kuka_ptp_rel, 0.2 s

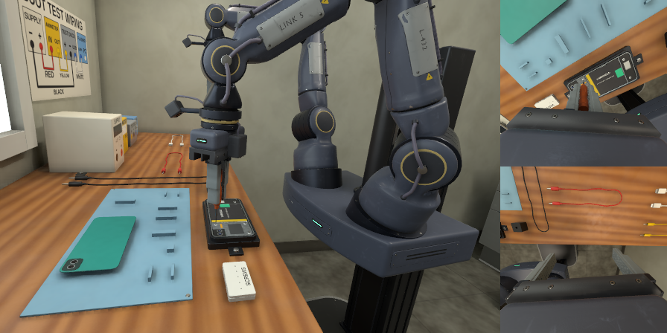R joints -5 -1 -13 91 -20 88 -8, 362 -361 1069, 0 0 -100, 0 -100 0, 110. L joints -49 35 -44 101 5 56 146, 446 123 899, 0 0 -100, -66 -75 0, 14. Torso joints 438. Camera 550 571 1085, -33 -90 -27, -94 32 7

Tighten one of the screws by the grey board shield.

L: PTP_REL {A1 -2.77, A2 2.04, A3 -4.61, A4 -0.05, A5 4.02, A6 0.51, A7 9.58}
L: GRIP(0.4)
